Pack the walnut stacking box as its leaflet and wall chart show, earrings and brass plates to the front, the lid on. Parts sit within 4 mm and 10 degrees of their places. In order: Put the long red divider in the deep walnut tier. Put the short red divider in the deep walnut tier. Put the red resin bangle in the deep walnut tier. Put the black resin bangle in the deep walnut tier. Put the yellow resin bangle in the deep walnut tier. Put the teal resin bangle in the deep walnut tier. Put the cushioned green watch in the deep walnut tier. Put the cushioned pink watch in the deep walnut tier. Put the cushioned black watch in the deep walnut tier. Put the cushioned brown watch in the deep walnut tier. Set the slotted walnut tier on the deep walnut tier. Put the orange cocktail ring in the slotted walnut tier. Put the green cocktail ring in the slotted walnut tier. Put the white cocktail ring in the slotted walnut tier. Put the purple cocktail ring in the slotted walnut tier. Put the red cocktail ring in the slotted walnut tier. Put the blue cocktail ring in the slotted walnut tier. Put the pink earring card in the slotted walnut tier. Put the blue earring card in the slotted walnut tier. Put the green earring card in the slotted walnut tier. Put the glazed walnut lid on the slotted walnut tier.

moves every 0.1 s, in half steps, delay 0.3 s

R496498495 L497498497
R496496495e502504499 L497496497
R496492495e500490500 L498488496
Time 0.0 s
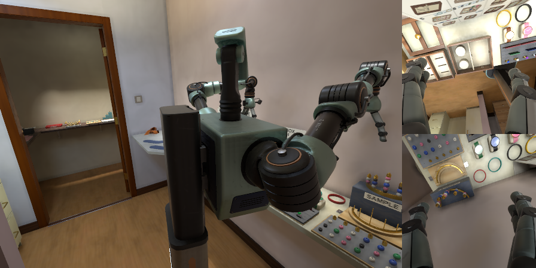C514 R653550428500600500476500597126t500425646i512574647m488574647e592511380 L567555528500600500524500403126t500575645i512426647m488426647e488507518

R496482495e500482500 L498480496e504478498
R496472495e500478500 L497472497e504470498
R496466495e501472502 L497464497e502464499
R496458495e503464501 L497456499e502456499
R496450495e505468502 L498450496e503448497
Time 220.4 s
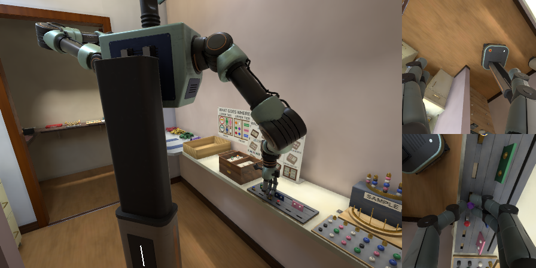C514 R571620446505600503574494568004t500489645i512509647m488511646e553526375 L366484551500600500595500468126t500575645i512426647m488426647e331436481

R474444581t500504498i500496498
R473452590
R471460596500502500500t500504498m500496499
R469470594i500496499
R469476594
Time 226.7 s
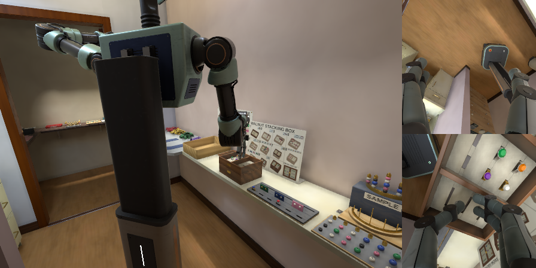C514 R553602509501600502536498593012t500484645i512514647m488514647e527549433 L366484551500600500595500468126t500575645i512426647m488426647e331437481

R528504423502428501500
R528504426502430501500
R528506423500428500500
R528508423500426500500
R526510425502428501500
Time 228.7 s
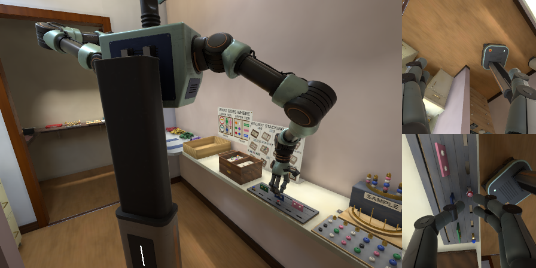C514 R579619435496600497414495448012t500484645i512514647m488514647e565513375 L366484551500600500595500468126t500575645i512426647m488426647e331436481

hold
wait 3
R498500499
hold
hold
R498510499
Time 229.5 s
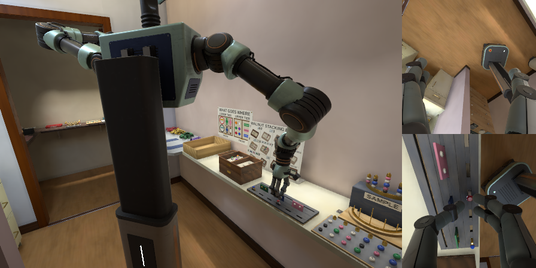C514 R579620436496600497414495449012t500484645i512514647m488514647e563516375 L366484551500600500595500468126t500575645i512426647m488426647e331436481

R500522500500498503500
R500528500
R500526500
R498520499
R498512499
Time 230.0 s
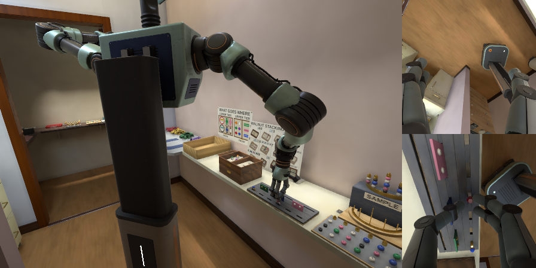C514 R579624436494600497415494448012t500484645i512514647m488514647e560520376 L366484551500600500595500468126t500575645i512426647m488426647e331436481

R498506499
hold
hold
hold
Rt500504500i500494500m500495500
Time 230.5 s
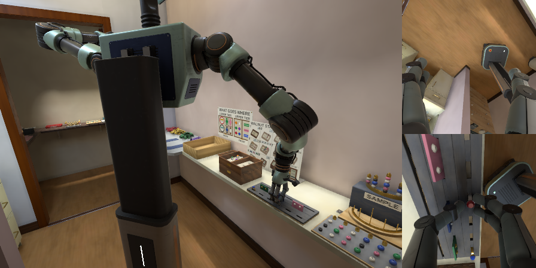C514 R579628436495600497415494448012t500484645i512514647m488514647e557524377 L366484551500600500595500468126t500575645i512426647m488426647e331436481

hold
Rt500504500i500494500m500495500
Rm500495500
Rt500499500i500499499m500494500
Rt500503499i500496498m500498499
Rt500506498i500495498m500498498
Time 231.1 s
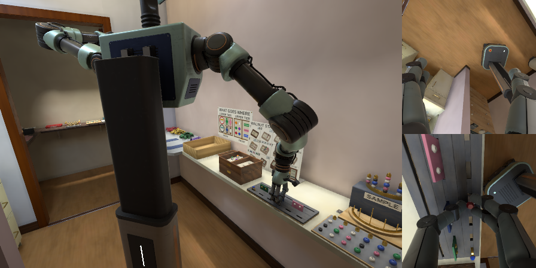C514 R579628436495600497415494448005t500487646i512510648m488510647e557523377 L366484551500600500595500468126t500575645i512426647m488426647e331436481

Rt500506498i500497499m500500499
Ri500496499m500498499
hold
R501492498
R501478498
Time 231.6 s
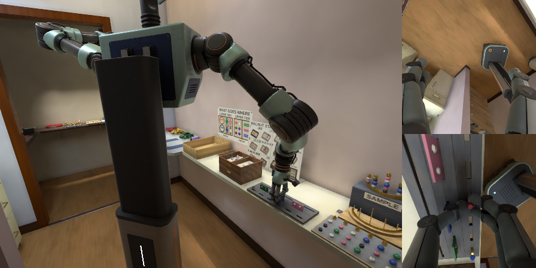C514 R579628436495600497415494448004t500488646i512509647m488509647e557523377 L366484551500600500595500468126t500575645i512426647m488426647e331436481

R498460503
R492444514
R483434532499500502500
R472432557
R464438575499502502500
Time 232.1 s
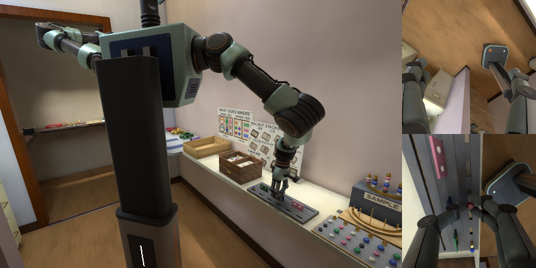C514 R578618438495600497415494448004t500488645i512509647m488509647e563517376 L366484551500600500595500468126t500575645i512426647m488426647e331436481

R458448586t500505498m500496498
R455458591499502502500
R454466595
R453472597500500503500t500504498m500498499
R453476597499500504500
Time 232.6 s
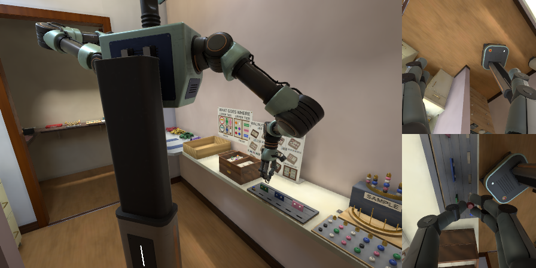C514 R567604460494600496414493449003t500488645i512509647m488508646e560526384 L366484551500600500595500468126t500575645i512426647m488426647e331436481

R451480598
R453482597499502502500
R451484598
R453488597
R453490600499500502500
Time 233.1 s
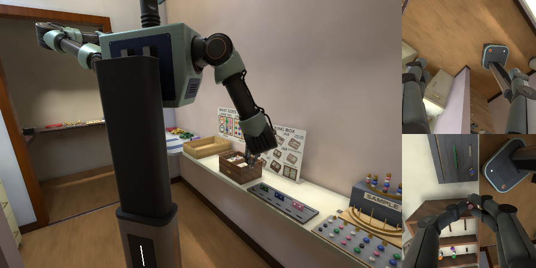C514 R556599485491600496414490450003t500488645i512509647m488509646e540546410 L366484552500600500595500468126t500575645i512426647m488426647e331436481

R453492597
R453496600499502502500
R454498598
R456502592
R459508584502500501500t500505498i500495498m500497499
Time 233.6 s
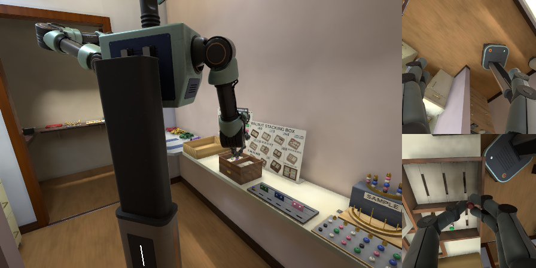C514 R541597514489599494414488451003t500488645i512509647m488509646e523548440 L366484552500600500595500468126t500575645i512426647m488426647e331437481

R471522558
R487538528m500496499
R499544502
R502536497
R502524497m500497499
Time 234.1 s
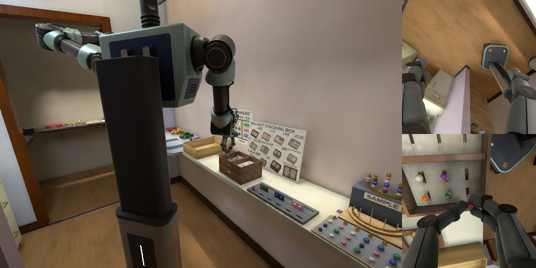C514 R534602530489599493414487451003t500488645i512509647m488509646e518541457 L366484552500600500595500468126t500575645i512426647m488426647e331437480

R502510497t500504499i500496498m500498499
hold
hold
hold
hold
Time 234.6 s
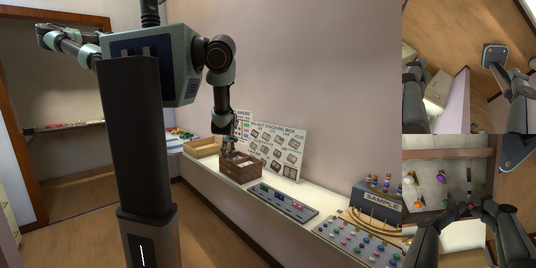C514 R534608530489599494414487451003t500488645i512509647m488509647e518541457 L366484552500600500595500468126t500575645i512426647m488426647e331437480

hold
R502498497
hold
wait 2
R500502497496502499500
R498508499494504498500
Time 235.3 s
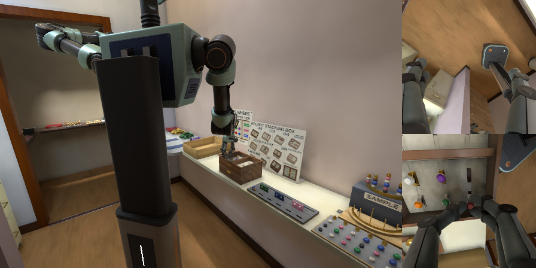C514 R534608530489599494414488451003t500488645i512509647m488509647e518541457 L366484552500600500595500468126t500575645i512426647m488426647e331437480

R497508500494504498500
R498506499
R500506497
R500508497
R500508497
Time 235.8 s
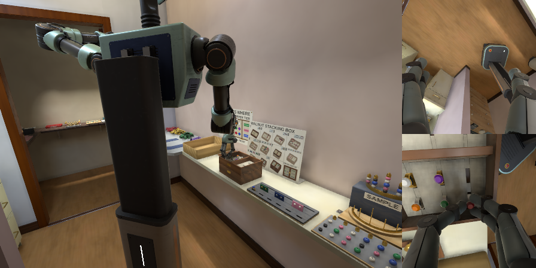C514 R533610531490599490413487453003t500488645i512509647m488509647e518540460 L366484552500600500595500468126t500575645i512426647m488426647e331437480

R501508496
R502506497
hold
hold
R500498497i500497499
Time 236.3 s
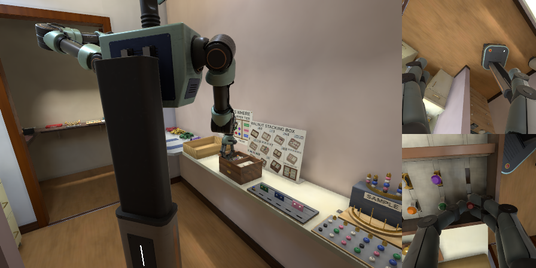C514 R533612530490599490413487453004t500488645i512509647m488509647e519539460 L366484552500600500595500468126t500575645i512426647m488426647e331437480

Rt500502500i500498500m500499500
Rt500499500i500501500m500501500
Rt500498500i500502500m500502500
Rt500497500i500503500m500503500
Rt500497500i500503500m500503500
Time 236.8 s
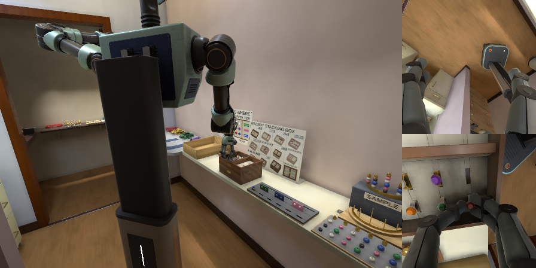C514 R533612530490599490413487453005t500487646i512510647m488510647e518539460 L366484552500600500595500468126t500575645i512426647m488426647e331437480

hold
Rt500500499i500503500m500503500
hold
R501488498
R502476497i500501499
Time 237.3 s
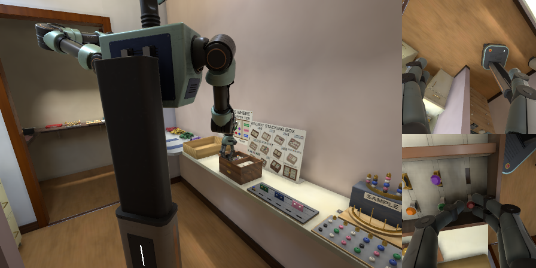C514 R533612530490599490413487453012t500484646i512513647m488513647e518539460 L366484552500600500595500468126t500575645i512426647m488426647e331437480

R507468480
R517466458501500498500
R528470433502498497500
R537478413
R543486400501498498500
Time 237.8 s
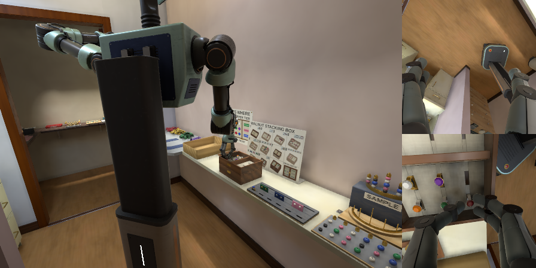C514 R535607527490599491412487453012t500485645i512514646m488514647e518542455 L366484552500600500595500468126t500575645i512426647m488426647e331437480

R545490396504498498500
R543494400504498498500
R541496398501498498500
R541498398501498498500
R543502395504498498500
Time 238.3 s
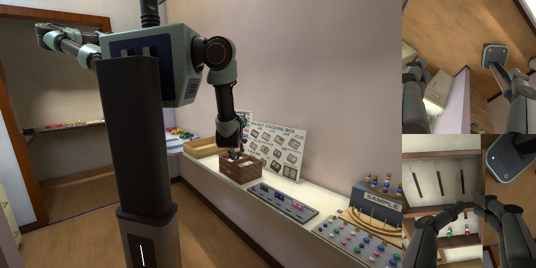C514 R545603502493600494413491451012t500485645i512514646m488514647e524550430 L366484551500600500595500468126t500575645i512426647m488426647e331437481

R544506398504496498500
R543510400
R534526421503498500500
R522546447
R509556474
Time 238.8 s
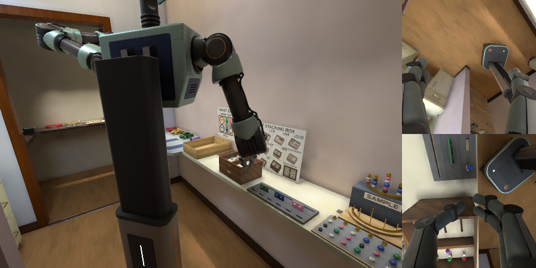C514 R557604473495600496414494449012t500485645i512514646m488514647e541544400 L366484551500600500595500468126t500575645i512426647m488426647e331437481

R502556491
R498546499
R500534500
R500520497501500498500
R501508496
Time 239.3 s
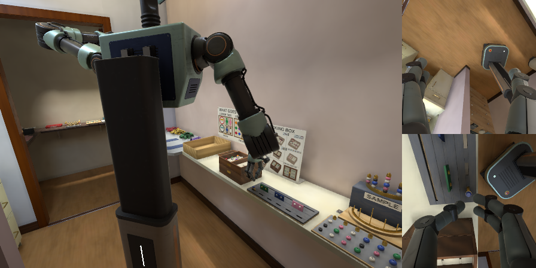C514 R559618468495600497414494448012t500485645i512514646m488514647e540543395 L366484552500600500595500468126t500575645i512426647m488426647e331436481

hold
hold
hold
hold
hold
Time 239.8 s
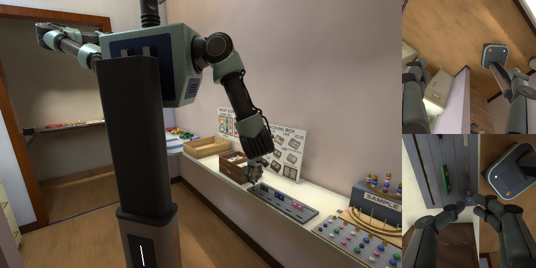C514 R559620468496600498414495448012t500485645i512514646m488514647e539543395 L366484551500600500595500468126t500575645i512426647m488426647e331436481

R500498500
hold
hold
R501512498
R502524497
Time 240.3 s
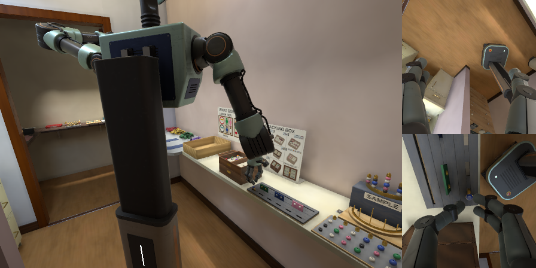C514 R559620468496600498414495448012t500485645i512514646m488514647e539543396 L366484551500600500595500468126t500575645i512426647m488426647e331436481

R502528497
R501526498
R501520498
R501514498
hold
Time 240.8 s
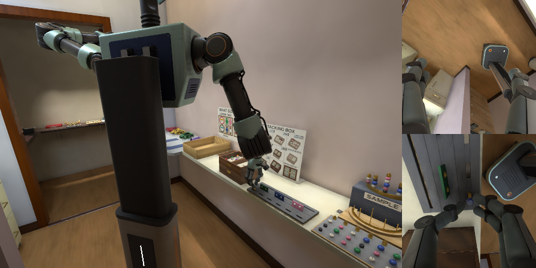C514 R559626468496600497414495448012t500485645i512514646m488514647e537545398 L366484552500600500595500468126t500575645i512426647m488426647e331436481

hold
hold
Rt500504501i500496501m500495500
hold
Rt500504500i500496500m500494500
Rt500506500i500494500m500494500
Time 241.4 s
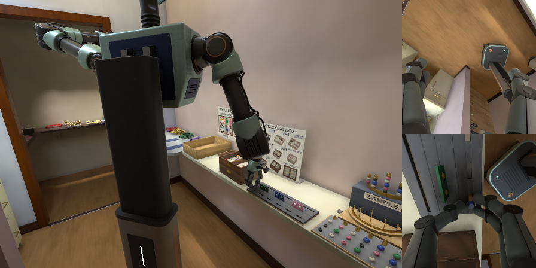C514 R560627468496600498414495448012t500485645i512514646m488514647e536545398 L366484551500600500595500468126t500575645i512426647m488426647e331436481

Rt500502499i500498499m500499499
Rt500505498i500496498m500497498
Rt500506496i500495497m500496497
Rt500506497m500496498
Ri500495498m500496499
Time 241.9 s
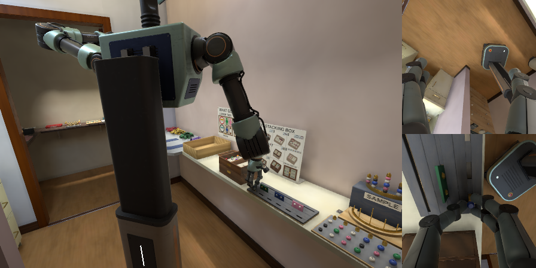C514 R560627468496600498414495448004t500489646i512511647m488510647e536545398 L366484551500600500595500468126t500575645i512426647m488426647e331436481

hold
R501492498
R501478498
R500460500
R496440505499500502500
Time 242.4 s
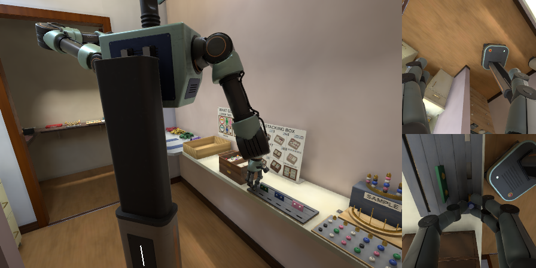C514 R560627468496600498414495448003t500490645i512511647m488508646e536545398 L366484551500600500595500468126t500575645i512426647m488426647e331436481

R492426517
R486416535499500502500
R480414557
R472422574498502503500
R465438584496502505500
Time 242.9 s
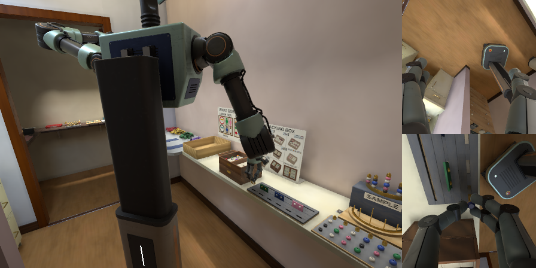C514 R558613471495600497414495449003t500490645i512510647m488508646e540544398 L366484551500600500595500468126t500575645i512426647m488426647e331436481

R463450592498502503500
R462462594498502503500
R461470596498502503500
R461480598498502503500
R461490598498502503500
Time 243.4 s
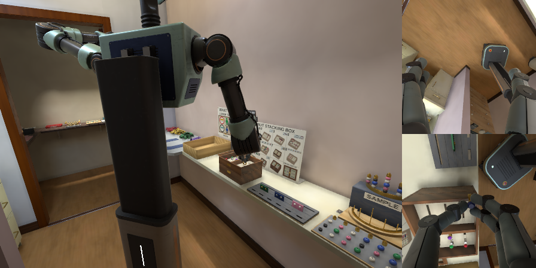C514 R550596493493600496414492450003t500490645i512510647m488508646e530549423 L366484552500600500595500468126t500575645i512426647m488426647e331436481

R466508589
R476534562
R486554532502502501500
R496558509
R501550498502500501500
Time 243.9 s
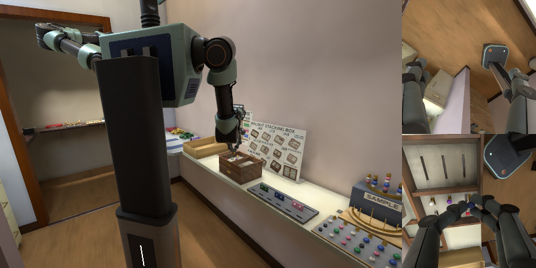C514 R539596520490599493413488451003t500490645i512510647m488508646e520545448 L366484552500600500595500468126t500575645i512426647m488426647e331437481

R504538495
R502522497
R500508497
hold
hold
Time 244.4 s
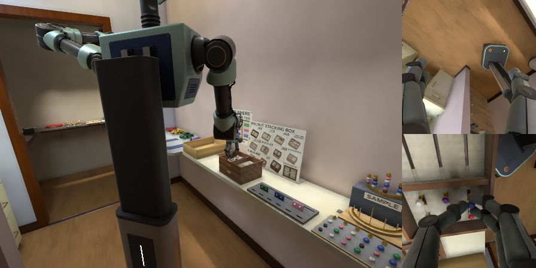C514 R539608521489599493413487452003t500490645i512510647m488508646e521545449 L366484551500600500595500468126t500575645i512426647m488426647e331437480

hold
hold
hold
R502498497
hold
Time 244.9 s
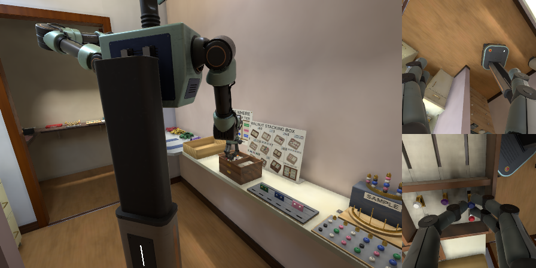C514 R539608521489599493413487452003t500490645i512510647m488508646e520545449 L366484552500600500595500468126t500575645i512426647m488426647e331437481

R502498497
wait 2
R502500497
R502504497500506503500
R502508497501510506500
R502508497501510506500
R502506497
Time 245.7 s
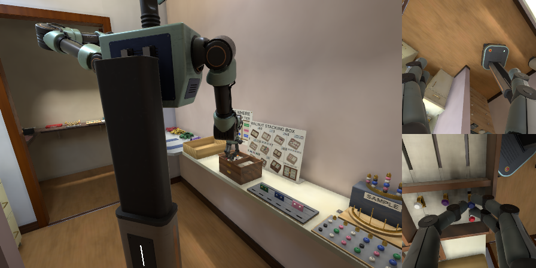C514 R539608521489599493413487452003t500490645i512510647m488508646e521545449 L366484552500600500595500468126t500575645i512426647m488426647e331437481

R500506497
R500508497502500501500
R500510497
R501510496
R500506497
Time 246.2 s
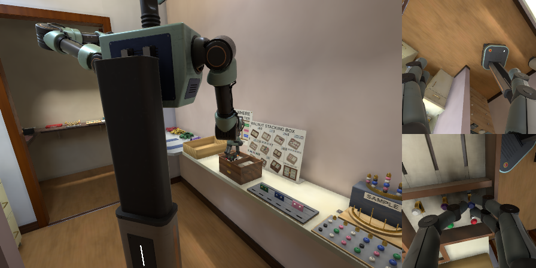C514 R539611521486599495411485457003t500490645i512510647m488508646e522545449 L366484552500600500595500468126t500575645i512426647m488426647e331437481

hold
R501498498
hold
Rt500504499
Rt500501500i500498500m500499500
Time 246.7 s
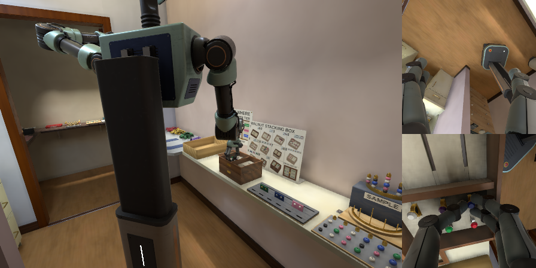C514 R539613521485599495411485457003t500490645i512510647m488508646e522545449 L366484552500600500595500468126t500575645i512426647m488426647e331437481

Rt500499500i500501500m500501500
Rt500498500i500502500m500502500
Rt500497500i500503500m500504500
Ri500503500
hold
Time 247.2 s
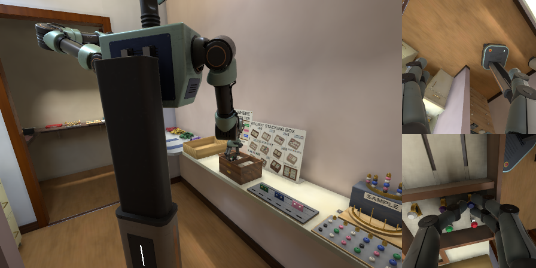C514 R539613521485599495411485457005t500488646i512511647m488509647e522545449 L366484552500600500595500468126t500575645i512426647m488426647e331437481

Rm500503500
Rm500502500
R501486498
R501472496500502500500
R506458485500510500500t500499500
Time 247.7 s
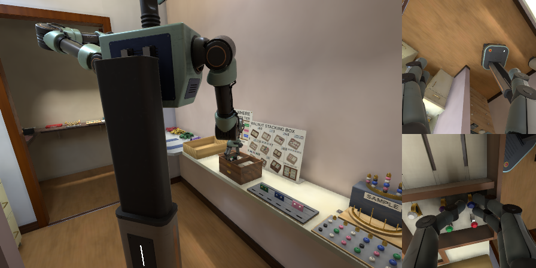C514 R539613521485599495411485457011t500486646i512514647m488513647e522545449 L366484552500600500595500468126t500575645i512426647m488426647e331437481

R517450470501524498500
R531460448501544498500
R544476428500562500500
R549490417498572499500
R549496417498574499500
